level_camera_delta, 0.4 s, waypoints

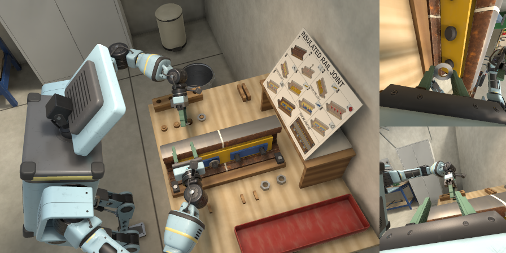R -150 1052 698, -23 -1 97, 97 0 23, 60. L -161 1158 896, 7 68 -73, -7 -72 -69, 40. Base. Camera 1316, -9 79 60, 99 12 0

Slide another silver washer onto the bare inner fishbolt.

R500500500500501500500 L500440440452488501490 B501500500
